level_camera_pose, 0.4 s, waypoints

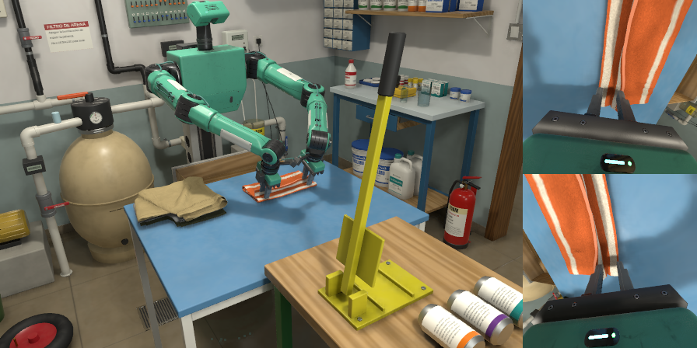R -24 723 1446, -18 92 33, 43 38 -82, 26. L 150 724 1547, -17 93 34, -44 -38 81, 26. Base. Camera 1586, -2 41 91, 100 5 0
R494681611482592533543538418026 L537681637483593534456462581026 B500500500

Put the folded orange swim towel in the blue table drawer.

R496676608489598519546522414038 L539677633491598519453479586038
